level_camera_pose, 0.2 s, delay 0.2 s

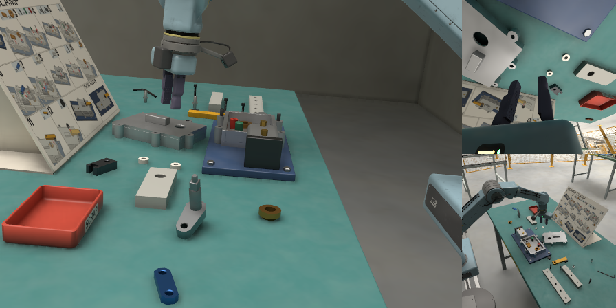R -84 214 924, -6 100 -4, 52 0 -85, 31. Base. Camera 317, 3 31 95, 100 -8 0
R479554481494600496552500415031 B500500500

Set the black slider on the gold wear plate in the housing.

R462562461493599490579499439031
